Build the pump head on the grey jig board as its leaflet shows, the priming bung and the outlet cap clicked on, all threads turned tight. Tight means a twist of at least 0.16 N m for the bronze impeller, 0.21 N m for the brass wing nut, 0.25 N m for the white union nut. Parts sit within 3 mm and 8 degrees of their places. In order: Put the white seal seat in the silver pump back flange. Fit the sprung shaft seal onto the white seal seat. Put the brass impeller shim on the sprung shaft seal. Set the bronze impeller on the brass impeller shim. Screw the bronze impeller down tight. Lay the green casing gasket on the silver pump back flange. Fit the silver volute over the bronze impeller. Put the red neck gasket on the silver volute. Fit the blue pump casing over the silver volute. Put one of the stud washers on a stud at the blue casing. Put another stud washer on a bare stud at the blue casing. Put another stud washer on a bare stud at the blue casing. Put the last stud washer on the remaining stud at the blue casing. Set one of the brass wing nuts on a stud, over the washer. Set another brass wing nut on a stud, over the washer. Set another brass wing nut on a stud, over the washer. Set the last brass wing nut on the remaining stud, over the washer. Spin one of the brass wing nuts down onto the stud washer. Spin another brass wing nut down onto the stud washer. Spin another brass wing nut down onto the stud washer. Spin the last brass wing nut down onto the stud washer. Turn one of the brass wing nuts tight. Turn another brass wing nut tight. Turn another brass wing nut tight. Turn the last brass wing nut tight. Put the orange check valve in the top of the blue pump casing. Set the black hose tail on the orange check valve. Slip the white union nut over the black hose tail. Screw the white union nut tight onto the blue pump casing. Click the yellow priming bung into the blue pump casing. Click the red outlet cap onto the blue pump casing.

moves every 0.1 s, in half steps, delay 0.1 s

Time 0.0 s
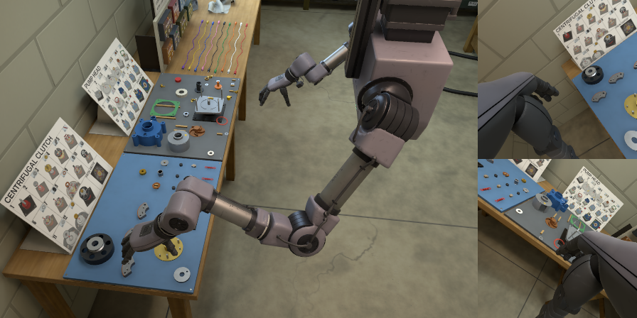C544 R539764607500600500401500513096t515488623i526605624m505606625r484606622l460602603e633676614 L440729399500600500599500486096t515512623i526395624m505394625r484394622l460398603e538712399

hold
L506492501497502503500
L516478502494504507500
L531456506490510514500
L549432510484516523500
L563424520481520526500
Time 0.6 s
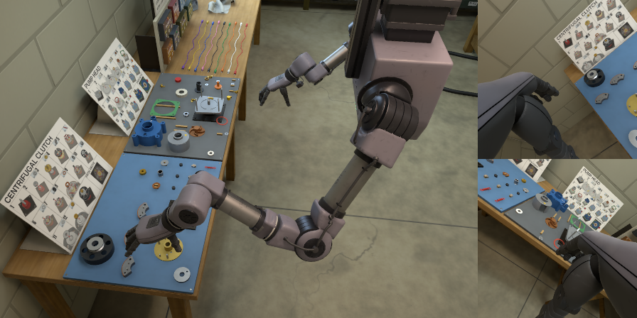C544 R538764607500600500401500513096t515488623i526605624m505606625r484606622l460602603e633676614 L445721400491599494598507481096t515512623i526395624m505394625r484394622l460398603e542713396

L567426530481522524500
L559440529487520519500
L540460523491514512500
L521480514497508505500
L507492506
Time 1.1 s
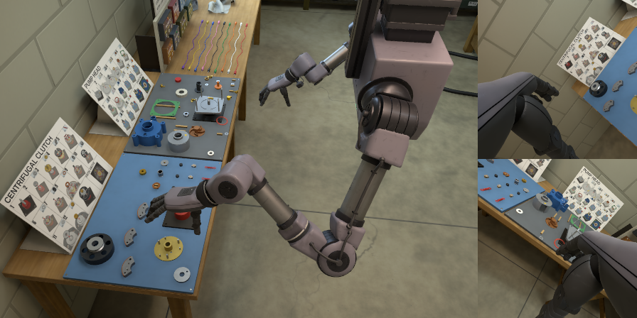C544 R539764607500600500401500513096t515488623i526605624m505606625r484606622l460602603e633676614 L458706406472594484591521464096t515512623i526395624m505394625r484394622l460398603e555714386

L502498499500500500500
L500500500
hold
hold
B504500500
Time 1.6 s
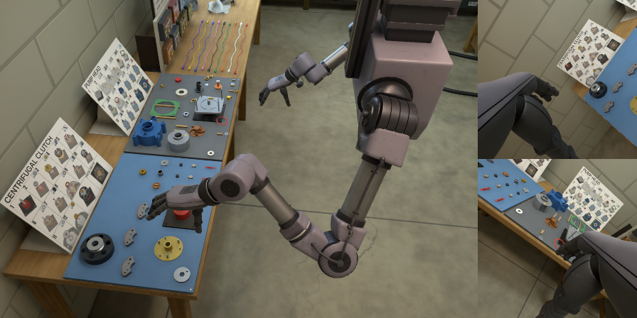C544 R539764607500600500401500513096t515488623i526605624m505606625r484606622l460602603e633676614 L459705406471594484591521463096t515512623i526395624m505394625r484394622l460398603e556713385

B515501500
B529501500
B542502500
B551502500
B558502500
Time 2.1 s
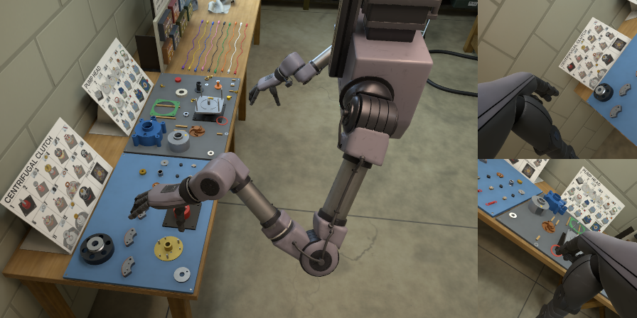C544 R525764608500600500401500513096t515488623i526605624m505606625r484606622l460602603e622676615 L445705408471594484591521463096t515512623i526395624m505394625r484394622l460398603e545713386

B560503500
B559503500
B553502500
B544501500
B532501499
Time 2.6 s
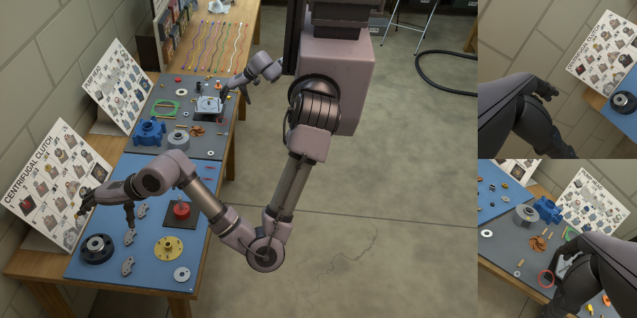C544 R493764611500600500401500513096t515488623i526605624m505606625r484606622l460602603e591676617 L413705410471594484591521463096t515512623i526395624m505394625r484394622l460398603e513713389

B520501500
hold
hold
hold
hold
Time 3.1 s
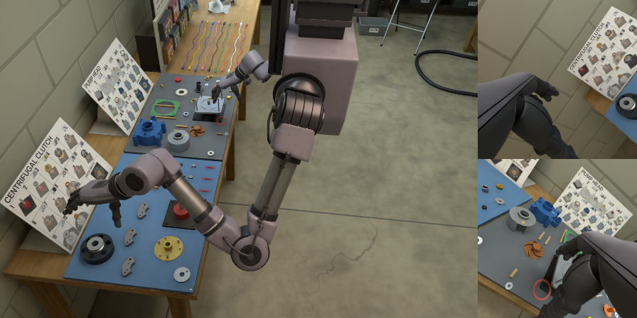C544 R487764612500600500401500513096t515488623i526605624m505606625r484606622l460602603e581676619 L407705411472594484591521463096t515512623i526395624m505394625r484394622l460398603e504713390

hold
hold
hold
R493496502500506500500
R484486506500516498500
R474474512502528499500
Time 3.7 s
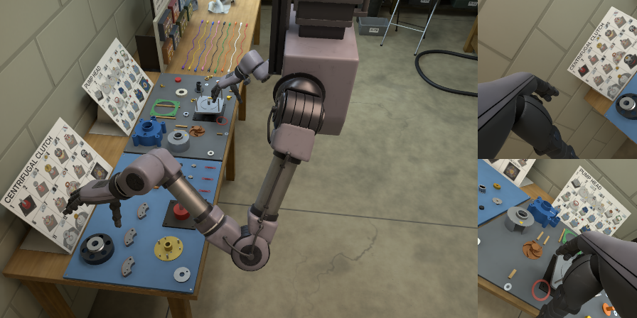C544 R486764612500600500401500517096t515488623i526605624m505606625r484606622l460602603e582677618 L407705411471594484591521463096t515512623i526395624m505394625r484394622l460398603e504713390

R469464517502536499500
R467456516502544500500
R469448517502548500500
R474444514500550500500
R481446512500546502500
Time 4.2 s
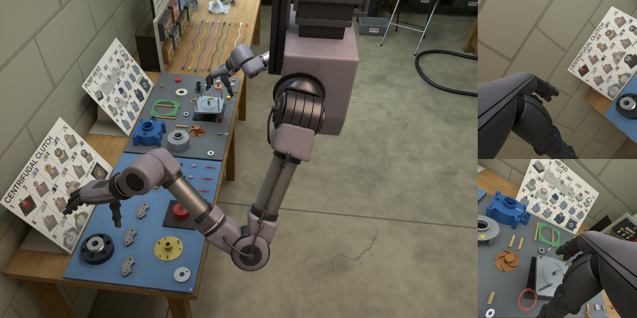C544 R478752616501600500415501553096t515488623i526605624m505606625r484606622l460602603e578683617 L407705411471594484591521463096t515512623i526395624m505394625r484394622l460398603e504713390

R488456505500538502500
R495466503500528500500
R498478501500516500500
hold
hold
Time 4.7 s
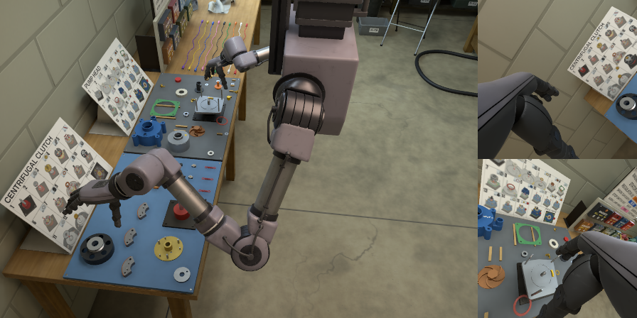C544 R475743618500600500433500574096t515488623i526605624m505606625r484606622l460602603e574689615 L407705411471594484591521463096t515512623i526395624m505394625r484394622l460398603e504713390

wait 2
Rm500499500
Rm500485500r501492501l500499501
Rm500453485r503462496l504480506
Ri500499500m500446465r505438470l511449497
Rm500460454r504449450l512440470
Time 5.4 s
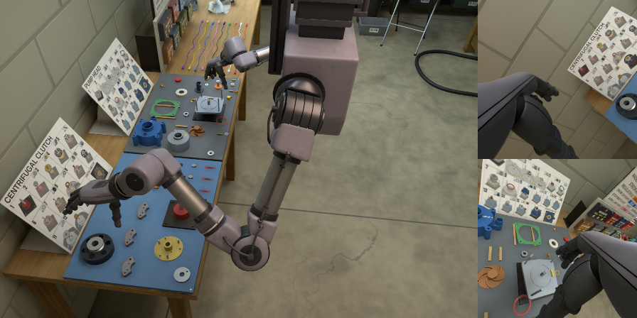C544 R475743618500600500432500574085t515488623i526605624m505570617r486578621l463588608e574689615 L407705411471594484591521463096t515512623i526395624m505394625r484394622l460398603e504713390

Rm500484466r501475455l507462452
Rr500495478l502488465
Rm500499495r500499493l500499486
Rr500501495l500500495
R500506494500498500500t500503501i499492501
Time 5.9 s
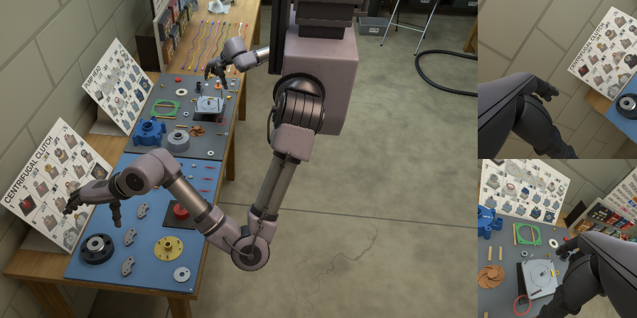C544 R475743618500600500432500574071t515488623i526604624m505544575r489539569l473536563e574689615 L407705411471594484591521463096t515512623i526395624m505394625r484394622l460398603e504713390

R496518483500492500500t500507501i499489501l500501498
R495536464500482500500t500509501i499488501
R492556444502470500500t500510500i499490496
R489570429502464500500t500510498i499490491
R487578420500460500500t500511493i499490487
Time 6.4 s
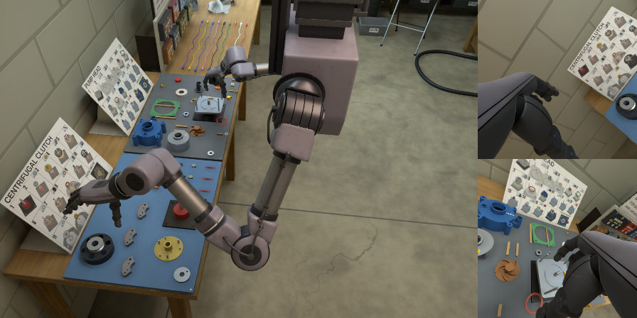C544 R474753608500600500421500561051t515499624i524587623m505544575r489540566l473537560e576707598 L407705411471594484591521463096t515512623i526395624m505394625r484394622l460398603e504713390

R488580418500458500500t500510489i499491488
R488580418500458500500t500510486i500496493
R488580418500458500500t500510491i500496498
R487580420500458502500t500504496i500496500
R489578423500460502500t500504499
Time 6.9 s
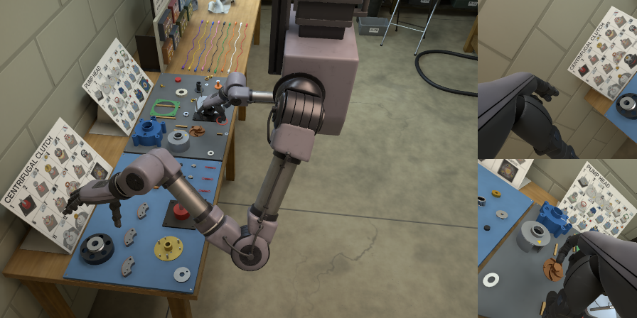C544 R470775586501600501403500526028t515517609i524576610m505544575r489540566l473537560e573725565 L407705411471594484591521463096t515512623i526395624m505394625r484394622l460398603e504713390

R490574427500462500500t500503499i500499499
R491562438500468500500
R493544455500476500500t500501500
R498524477500486500500
R500508492
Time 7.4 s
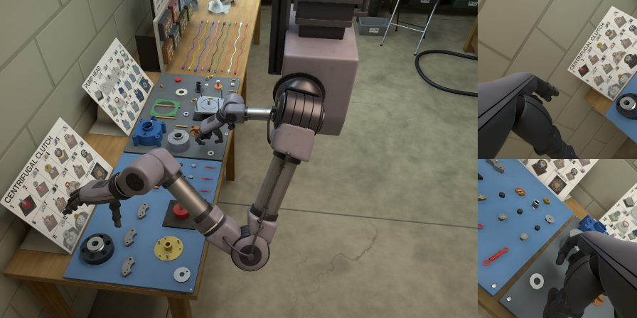C544 R468791569500600501400500497023t515520608i523574609m505544575r489540566l473537560e568729549 L407705411471594484591521463096t515512623i526395624m505394625r484394622l460398603e504713390

Ri500499501
hold
hold
R498512500
R497528497
R497540497
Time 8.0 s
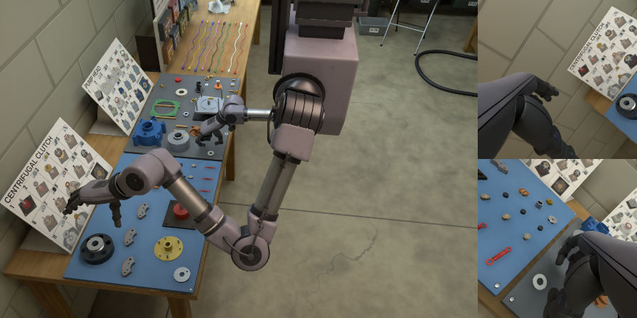C544 R468792569500600501400500496023t515520609i523573610m505544575r489540566l473537560e568729548 L407705411471594484591521463096t515512623i526395624m505394625r484394622l460398603e504713390

R497546497
R499534498
R499520498
R500510500
hold
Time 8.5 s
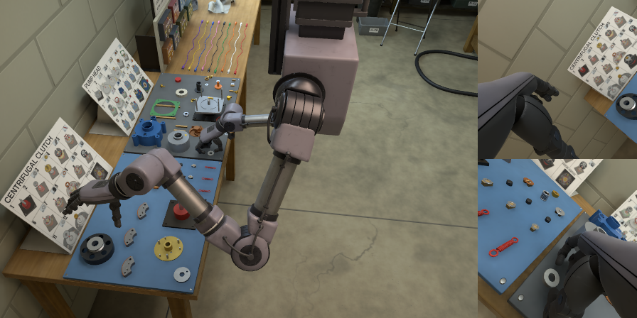C544 R467802568500600501400500496023t515520609i523573610m505544575r489540566l473537560e565730547 L407705411471594484591521463096t515512623i526395624m505394625r484394622l460398603e504713390

hold
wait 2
R500504500
R500508500
R500510500
R500500500i500501500
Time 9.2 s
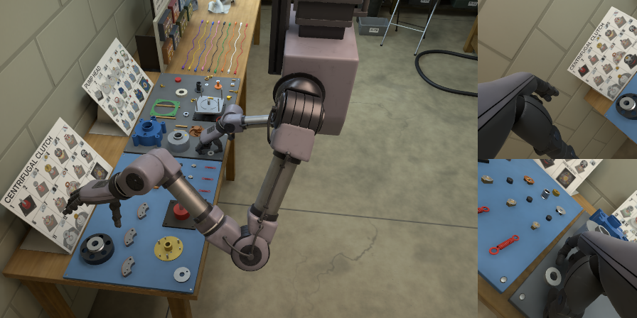C544 R467803568500600501400500496023t515520609i523572609m505544575r489540566l473537560e564730547 L407705411471594484591521463096t515512623i526395624m505394625r484394622l460398603e504713390

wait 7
R502502500
hold
R502504500
hold
hold
R500502500
Ri500500501
hold
hold
Rt500503500i500498500
Rt500506500i500495500
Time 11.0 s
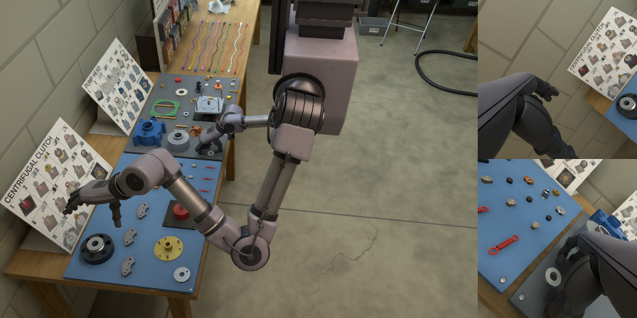C544 R467803568500600501400500496023t515520608i523572609m505544575r489540566l473537560e564730547 L407705411471594484591521463096t515512623i526395624m505394625r484394622l460398603e504713390

Rt500505500
Ri500495500
Ri500496500
Rt500501500i500496500
Rt500502500i500496500
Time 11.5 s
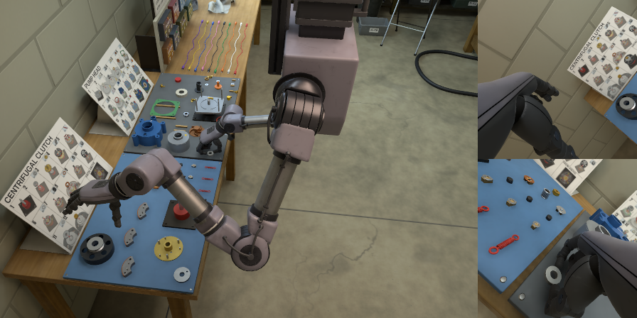C544 R467803568500600501400500496014t516525608i523565609m505544575r489540566l473537560e564730547 L407705411471594484591521463096t515512623i526395624m505394625r484394622l460398603e504713390

Rt500503500i500496500
Rt500499500i500499500
Rt500502499i500498499m500500498r500500499l500500499
Rt501504499i500496498m500500497r500500497l500500497
Rm500500497
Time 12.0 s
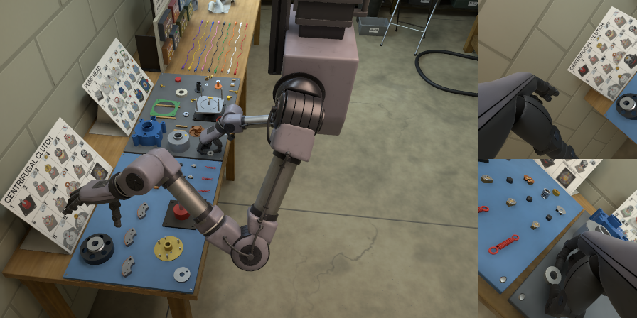C544 R467803568500600501400500496012t515526608i522563609m505544574r489540565l473537559e564730547 L407705411471594484591521463096t515512623i526395624m505394625r484394622l460398603e504713390

R500502500m500500497r500500497l500500497
Rt500505499i499496499m500500497r500500497l500500498
Rm500500497r500500497l500500498
Ri499495499m500500497r500500497l500500498
Rm500500497r500501497l500500498
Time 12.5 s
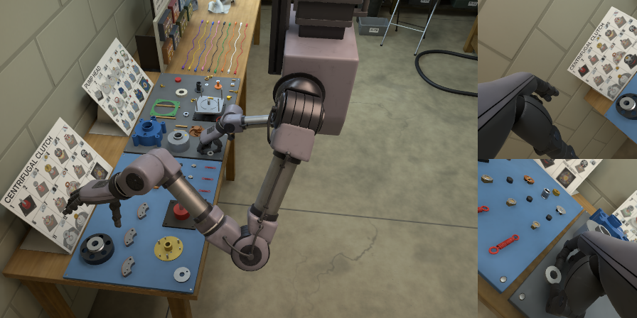C544 R467803568500600501400500496011t515527608i522563609m505544568r489540560l473537555e564730547 L407705411471594484591521463096t515512623i526395624m505394625r484394622l460398603e504713390

hold
Rt501505499m500500497r500501498l500501498
hold
hold
R502498499m500501498r500501499l500501499
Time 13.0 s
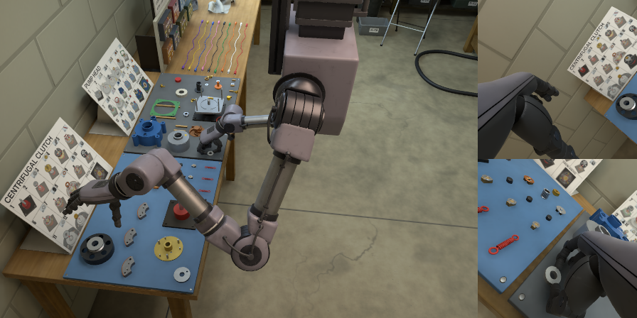C544 R467803568500600501400500496011t515527608i522562609m505544564r488541557l473538552e564730547 L407705411471594484591521463096t515512623i526395624m505394625r484394622l460398603e504713390

R501492502
R498476514t501504499i500496498r500501499l500501499
R496460532t501503499i500498499m500500501r500500501l500501500
R497450559498500500500t501502499m500499503r500500502l500500502
R497448584m500499504r500499503
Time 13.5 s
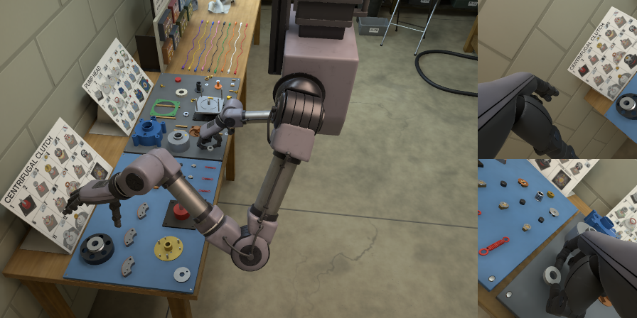C544 R467797573500600501400500496012t515527608i522563610m505545563r488542557l472540551e566729551 L407705411471594484591521463096t515512623i526395624m505394625r484394622l460398603e504713390

R495448600l500499502
R494448606
R494450606
R495450608
R495450608
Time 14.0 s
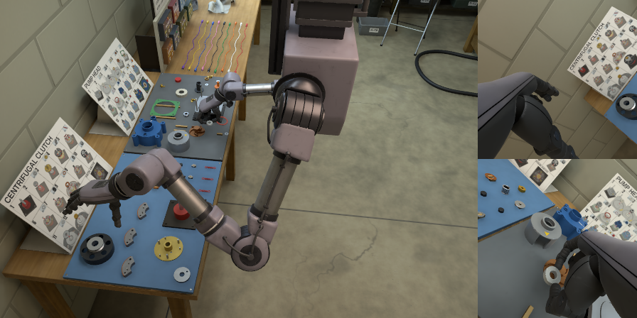C544 R465781604500600500400500496011t515527608i522563610m505544567r488541559l473539554e567718588 L407705411471594484591521463096t515512623i526395624m505394625r484394622l460398603e504713390

R495452606
R494452604
R495452606
R496458598
R496472588
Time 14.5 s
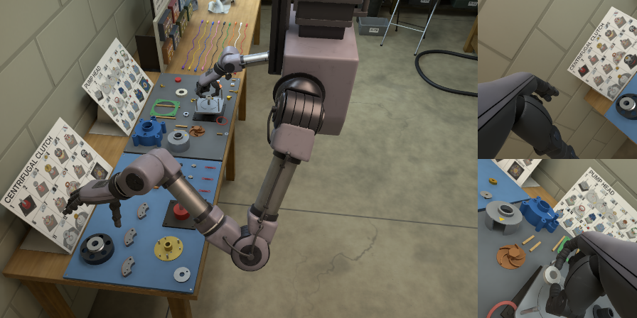C544 R464769630500600500400500496011t515527608i522563610m505544567r488541559l473539554e564701609 L407705411471594484591521463096t515512623i526395624m505394625r484394622l460398603e504713390

R497504559
R498534532
R499556512t501503499i500496498
R500560502t501504499m500500499
R500548498i500495498r500501499l500501499
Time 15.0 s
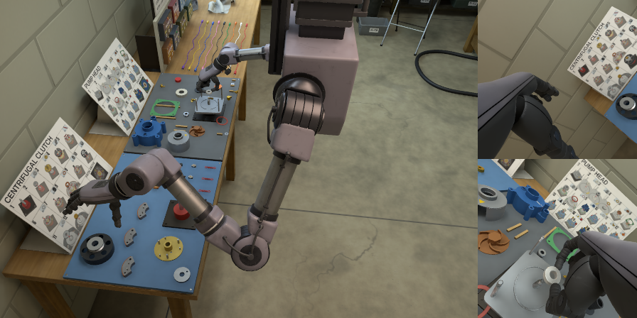C544 R464775641500600500400500496011t516527608i522563609m505544567r488541559l473539554e557700611 L407705411471594484591521463096t515512623i526395624m505394625r484394622l460398603e504713390

R500532498500500500500i500496498m500501498r500501498
R500514500t501503499
Rt501502499i500498499m500500501r500499500
Rr500499502l500499501
Rm500499502
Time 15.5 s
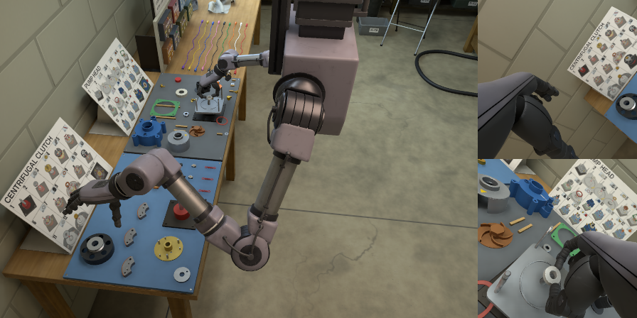C544 R464781641500600500400500496012t516527608i522563609m505544566r488542558l472540553e554705607 L407705411471594484591521463096t515512623i526395624m505394625r484394622l460398603e504713390

Rt500502500i500497499r500500502
R497500503
R493500504
R493504502
R498510500
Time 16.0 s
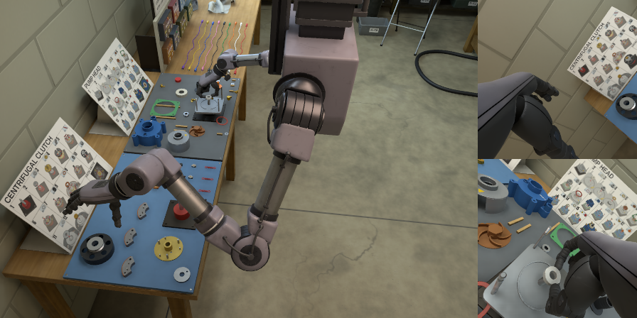C544 R463781642500600500400500496012t515526609i522563609m505544567r488541560l473539554e553706607 L407705411471594484591521463096t515512623i526395624m505394625r484394622l460398603e504713390

R502512499500500498500
R500512500
R500510502
R500510500
R500512500
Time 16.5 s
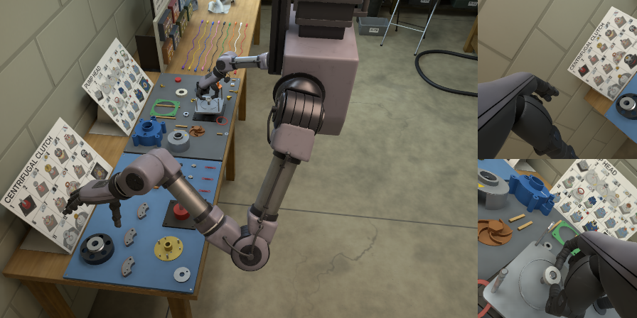C544 R463785642501600500400501496012t515526609i522563609m505544567r488541560l473539554e551707605 L407705411471594484591521463096t515512623i526395624m505394625r484394622l460398603e504713390

R500512500
R500512500
R500512500t501504499i500497499m500500501l500500501
R498510500
R500510500
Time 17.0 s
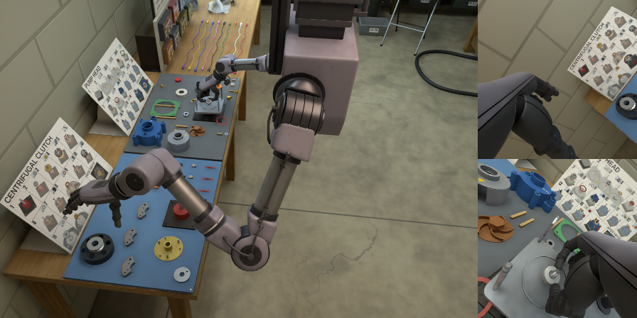C544 R463788642501600500400501496011t516527609i522562609m505544568r488541560l473539554e549709604 L407705411471594484591521463096t515512623i526395624m505394625r484394622l460398603e504713390

R500512500
R500512500
R500510500
R500508500
R500500500
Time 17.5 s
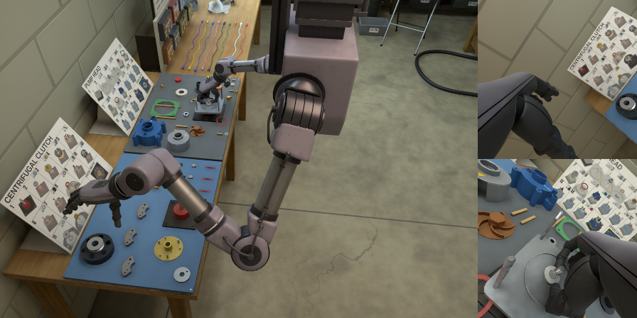C544 R463790642501600500400501496011t516527608i522562609m505544568r488541560l473539555e548710603 L407705411471594484591521463096t515512623i526395624m505394625r484394622l460398603e504713390

hold
hold
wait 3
Rt500502499i500498499
Rt500501500i500499500
Rt500499500i500501500
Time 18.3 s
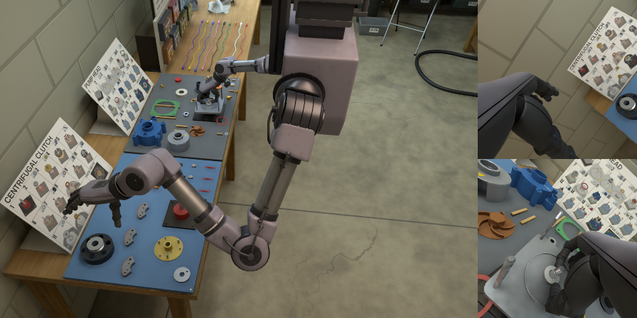C544 R463790642501600500400501496011t516527608i522562609m505544568r488541560l473539555e548710603 L407705411471594484591521463096t515512623i526395624m505394625r484394622l460398603e504713390

hold
Rt500499500i500501500
Rt500498500i500501500
Rt500496500i500504500
Rt500493500i501510500m500500502r500499502l500500502
Ri501508500m500500504r500499504l500499503
